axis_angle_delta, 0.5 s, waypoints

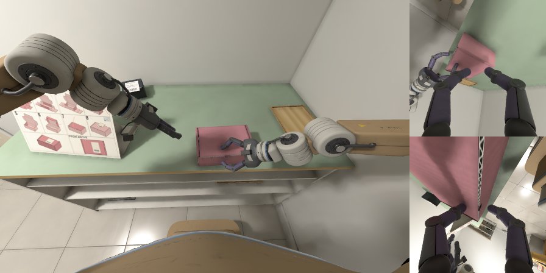R 370 -85 73, 34 64 -68, -89 -1 -46, 40, tips 0 -30 146, 0 27 147. L 409 90 170, 20 -54 -82, 78 60 -20, 25, tips 0 21 146, 0 -21 147. Base. Head -2 51. Camera 101 -3 524, 63 -2 -78, -3 -100 0

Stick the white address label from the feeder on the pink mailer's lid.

right position: 1.3 -4.3 4.2; rotation: -0.25 0.92 -0.29 0.2; gripper: 3.9; thumb: 0.0 0.1 0.0; index: 0.0 0.1 0.0
left position: 0.0 0.0 0.0; gripper: 2.6; thumb: 0.0 0.0 0.0; index: 0.0 0.0 0.0
base: 0.0 0.0 0.0
